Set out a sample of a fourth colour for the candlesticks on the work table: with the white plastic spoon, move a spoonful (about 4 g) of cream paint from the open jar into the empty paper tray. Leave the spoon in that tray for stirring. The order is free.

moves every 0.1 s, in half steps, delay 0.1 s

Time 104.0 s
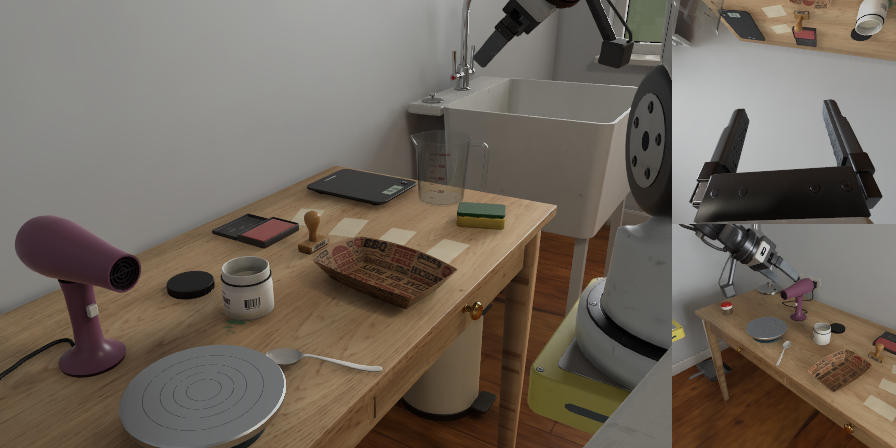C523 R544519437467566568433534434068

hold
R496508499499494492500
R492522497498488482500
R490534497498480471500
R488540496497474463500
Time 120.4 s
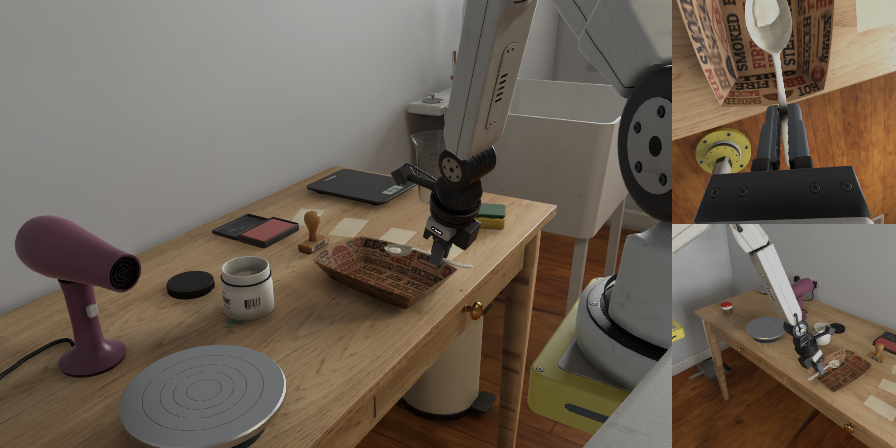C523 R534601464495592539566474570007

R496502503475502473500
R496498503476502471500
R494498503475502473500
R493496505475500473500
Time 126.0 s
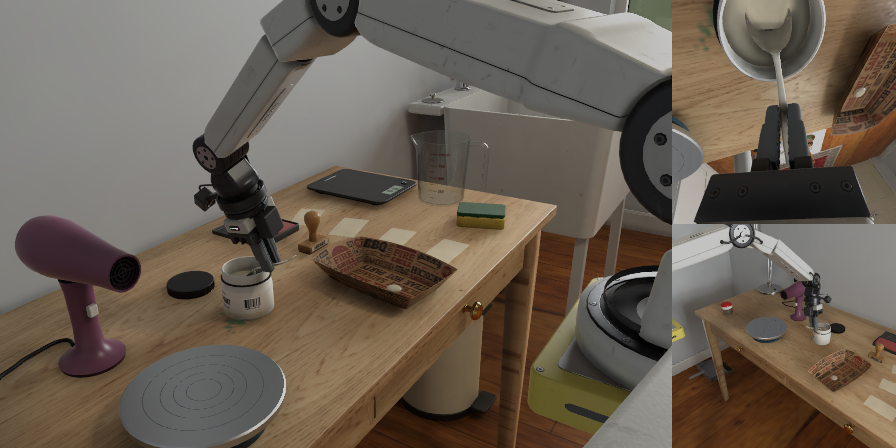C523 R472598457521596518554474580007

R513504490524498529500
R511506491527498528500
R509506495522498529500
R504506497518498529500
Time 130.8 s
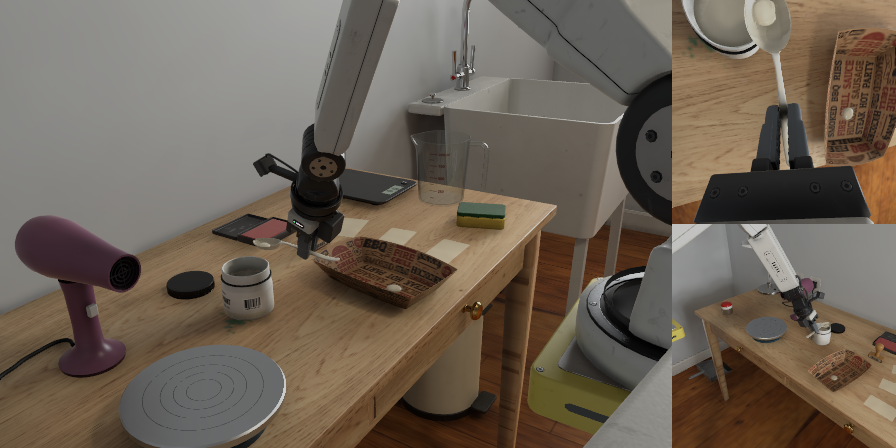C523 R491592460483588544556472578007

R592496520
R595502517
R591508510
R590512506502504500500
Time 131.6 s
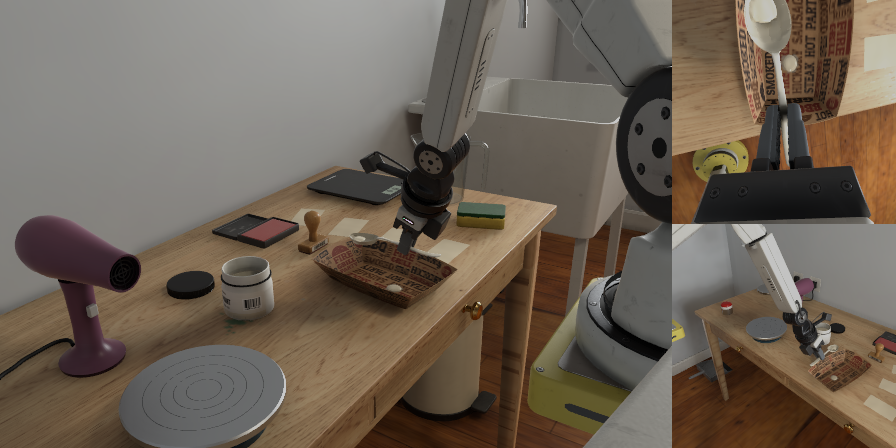C523 R528597464485588546563472573007

R552522501496512497500
R538520499495512495500
R522514501489510490500
R508510501482506483500
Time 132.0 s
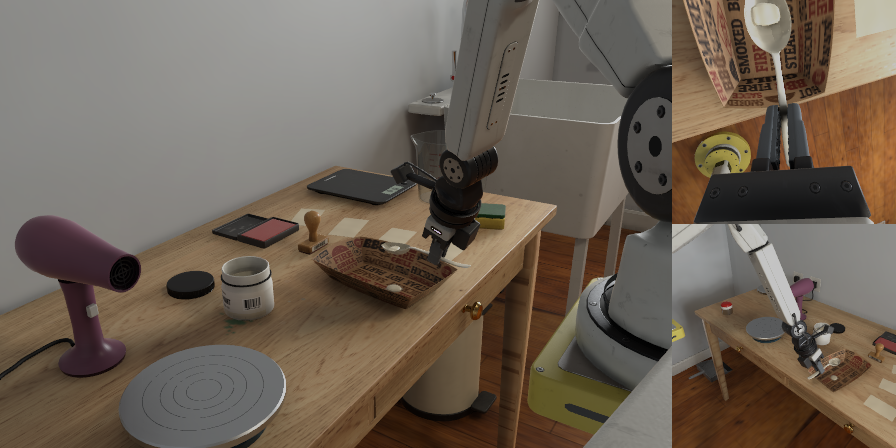C523 R534601464492590543567473569007

R498506502477502477500
R496502503475500473500
R496498503476500471500
R494496503476502471500
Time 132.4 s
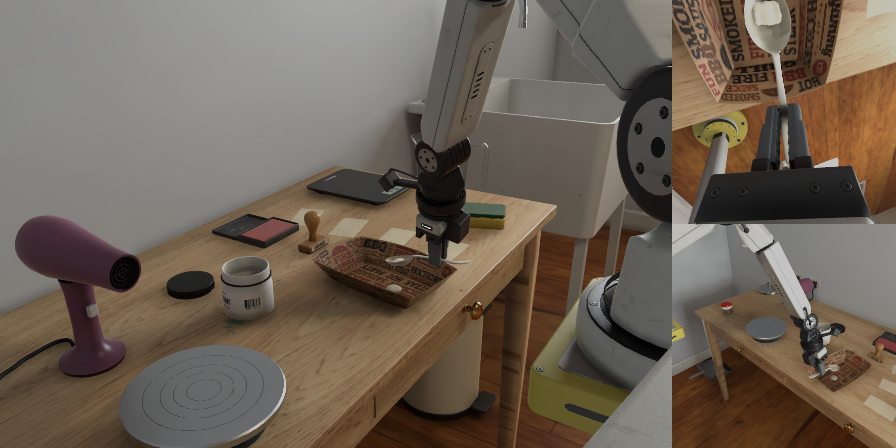C523 R534601464512596524562474574007

R493496507475502473500
R493494509475500473500
R491492507475500473500
R491490507475502475500
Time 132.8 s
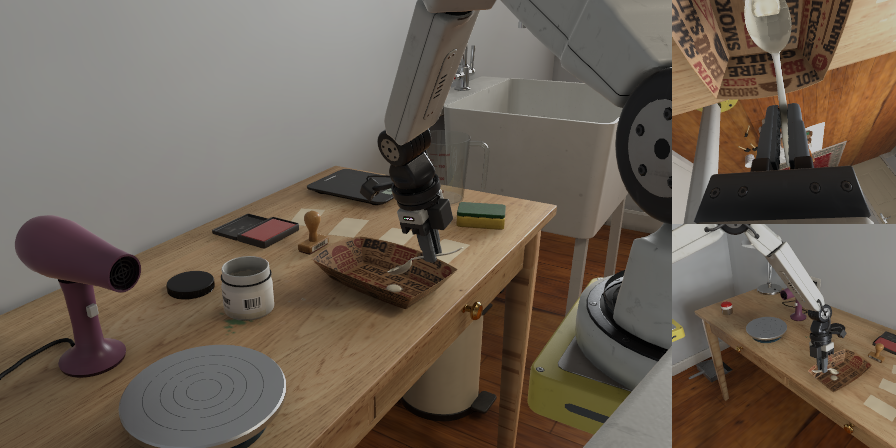C523 R532600466530595509557475578007

R491490507479502479500
R493492505482502483500
R496496503489500490500
R498498502
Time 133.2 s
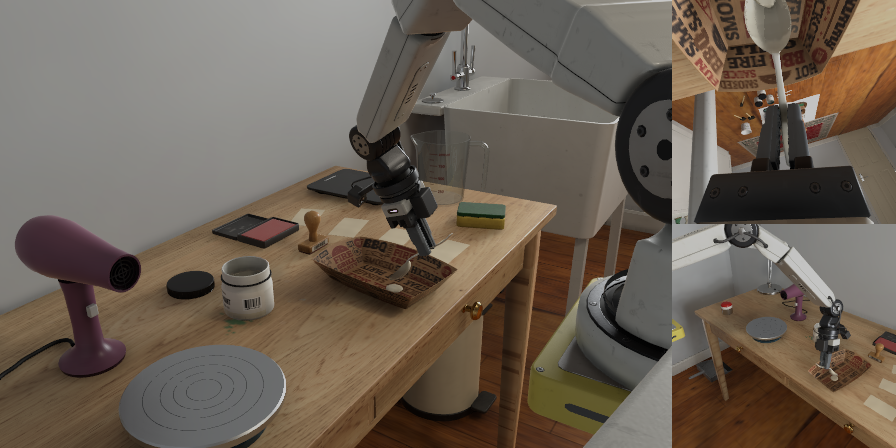C523 R531598467541591496555478580007

hold
hold
hold
hold
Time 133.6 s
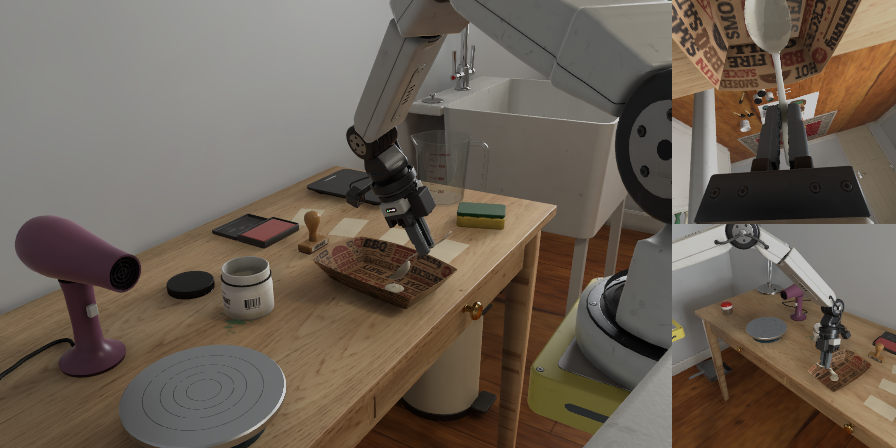C523 R530598467541591496555478581007

hold
hold
hold
hold
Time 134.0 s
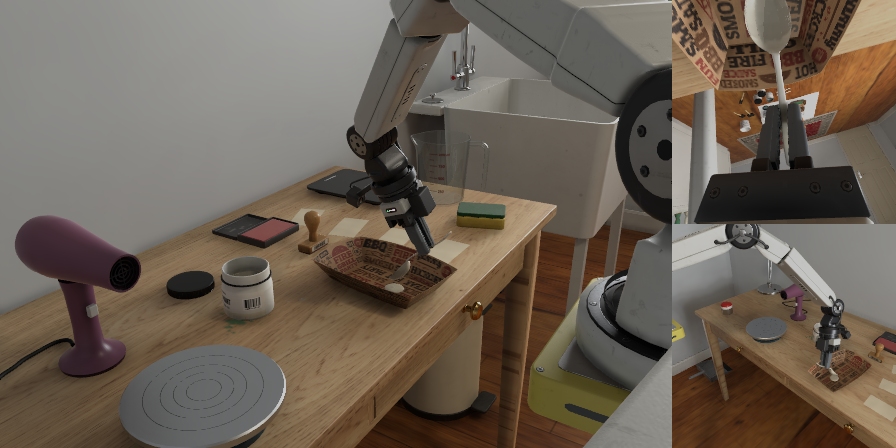C523 R531598467541591496555478581007

hold
hold
hold
hold
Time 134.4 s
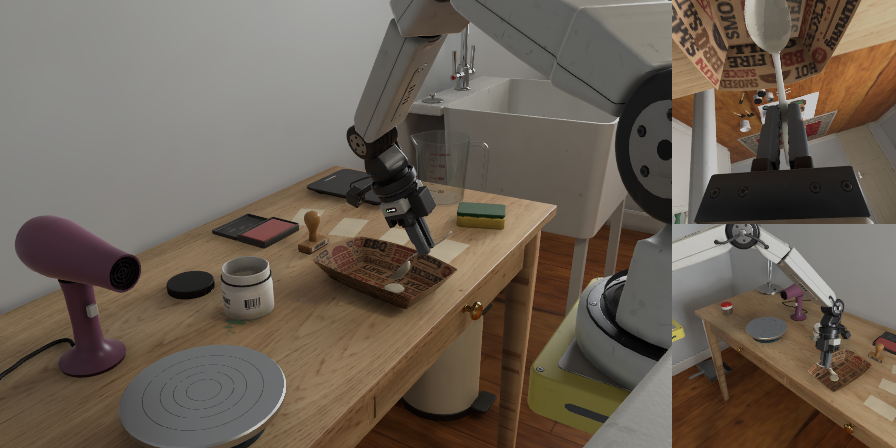C523 R531598467541591496555478581007

hold
R495506505509500509500
R488514513520500519500
R486520514523500523500
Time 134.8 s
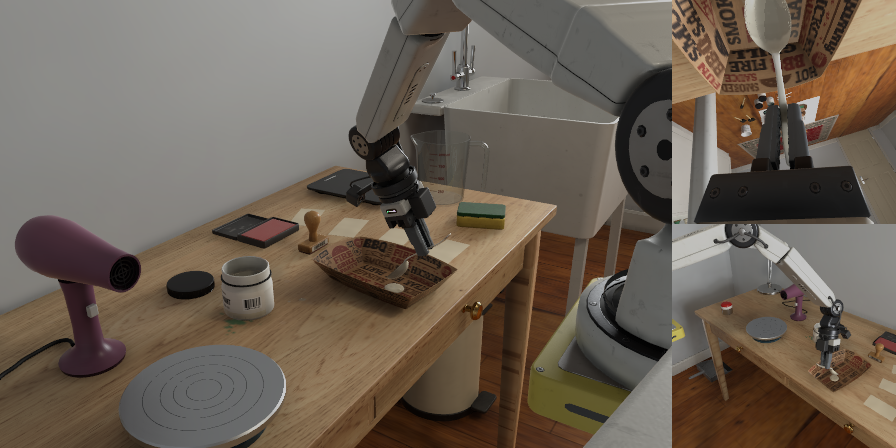C523 R529600468535594502557477579007

R484524516523500523500
R484526516523500523500
R484528516523500523500
R483530518523500523500
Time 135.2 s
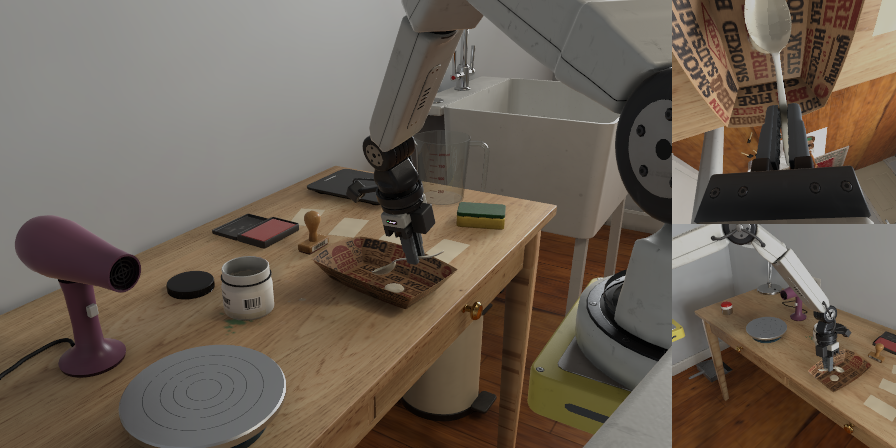C523 R526606472517596521562473574007

R482532518523500523500
R479532519525498524500
R482530518523498523500
R488528515517500520500
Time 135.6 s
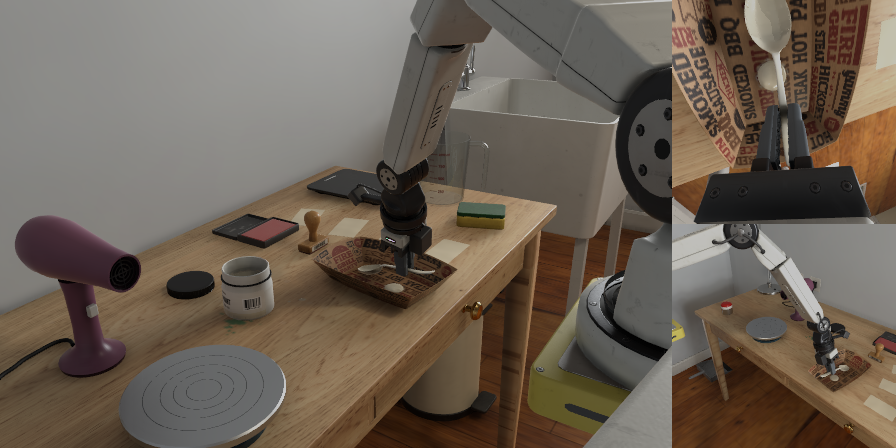C523 R522612476502594535565472570007

R493526507512500516500
R496516501507500509500
R498508500501500504512
R500502500
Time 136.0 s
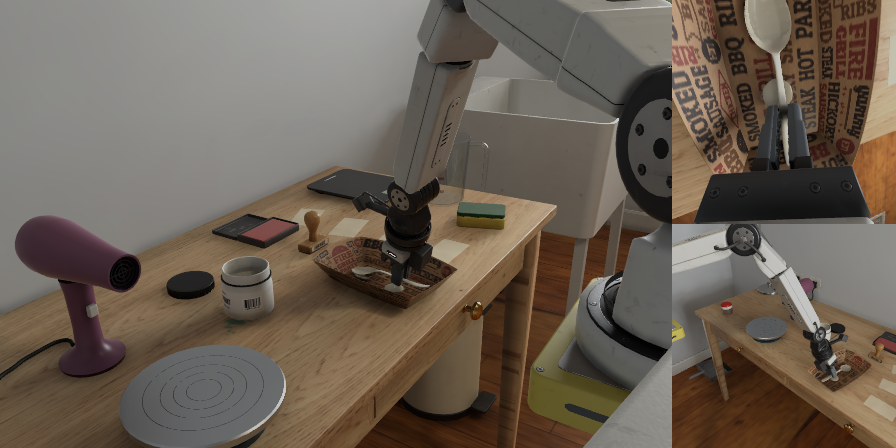C523 R521616477495591540568473569013

R502500500500500500500
hold
R500500500
hold
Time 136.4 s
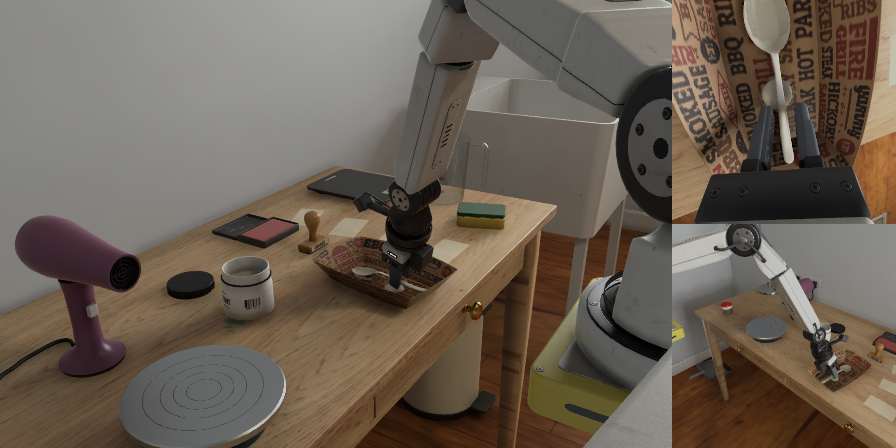C523 R521616477495591541568473569019

hold
R501482496
R501460494500500500522
R499434494502500498500
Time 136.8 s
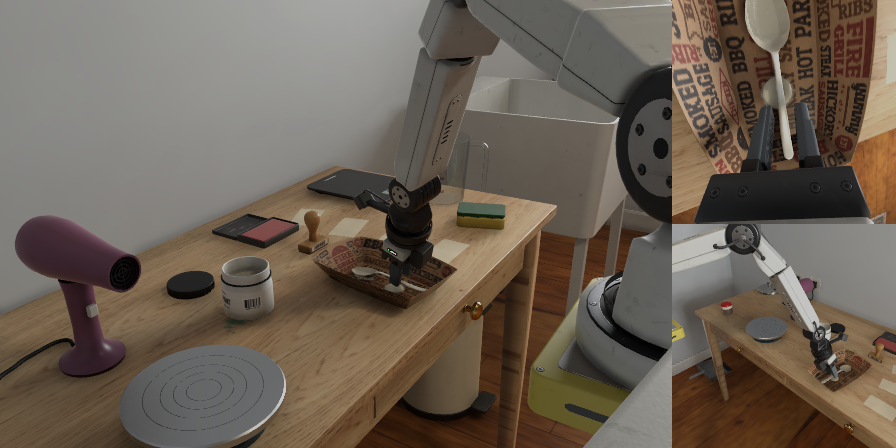C523 R521612476495591541568473569023

R499416492502502498540
R499404492502502498527
R501406494
R500440498
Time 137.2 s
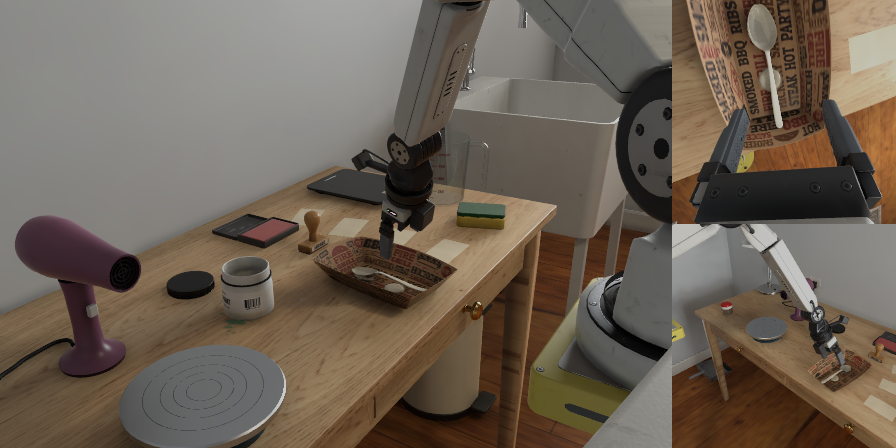C523 R521591474496591542568471568068

hold
R500500500
R500500500
hold
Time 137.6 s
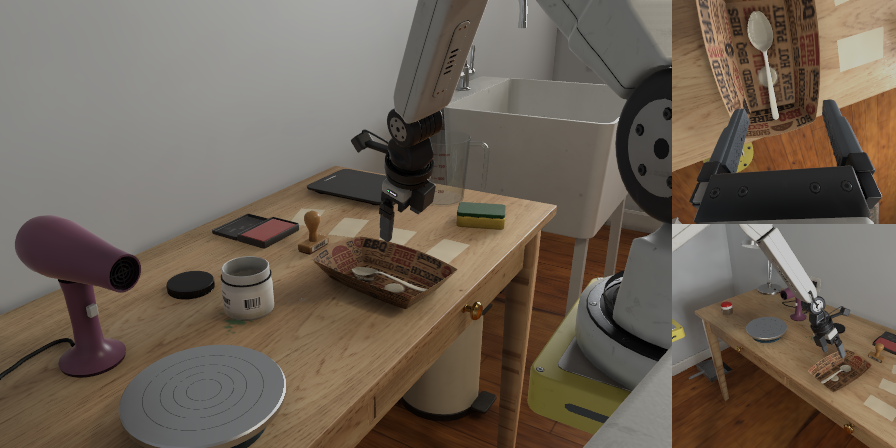C523 R521590474496591542568471568068

hold
hold
hold
hold
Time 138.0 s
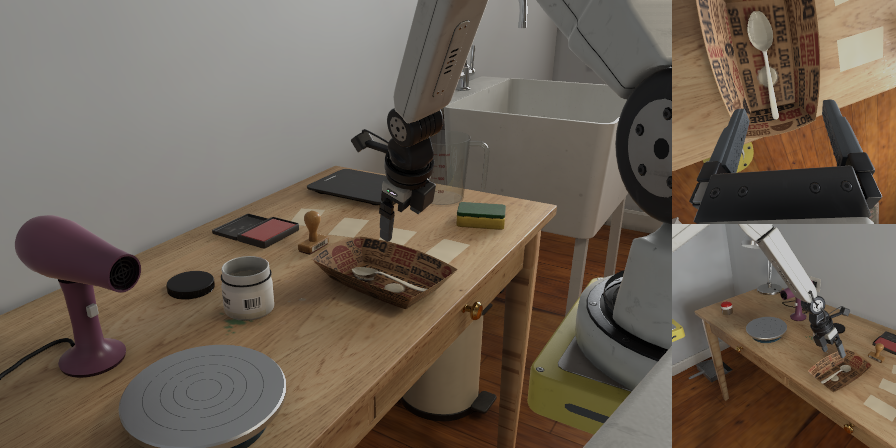C523 R521590474496591542568471568068

hold
hold
hold
hold
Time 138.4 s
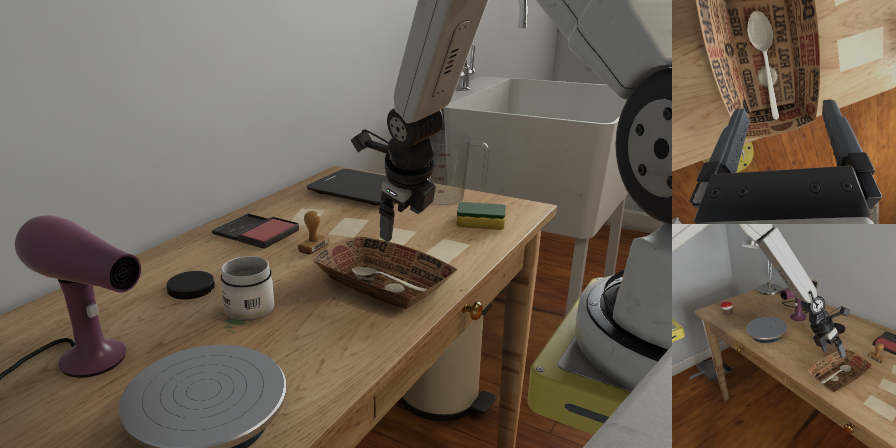C523 R521590474496591542568471568068

hold
hold
hold
hold
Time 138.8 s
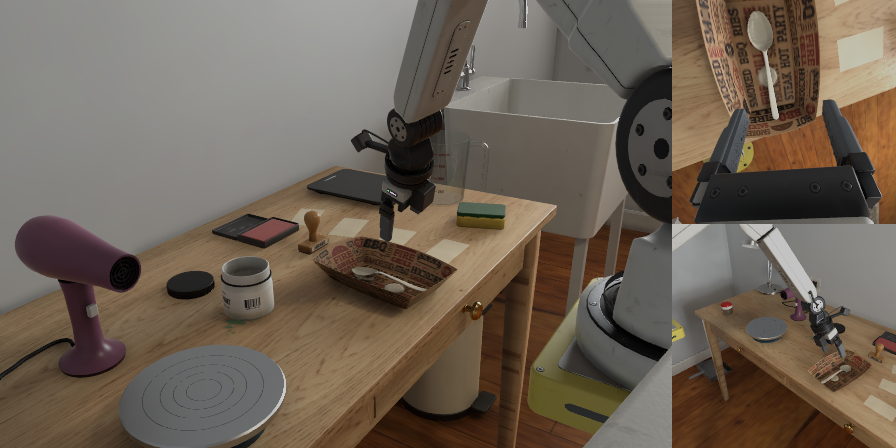C523 R521590474496591542568471568068

hold
hold
hold
hold
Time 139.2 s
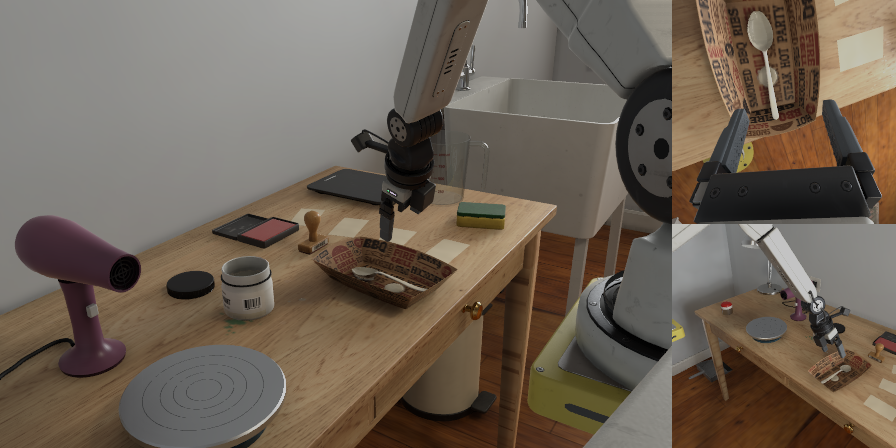C523 R521590474496591542568471568068

done
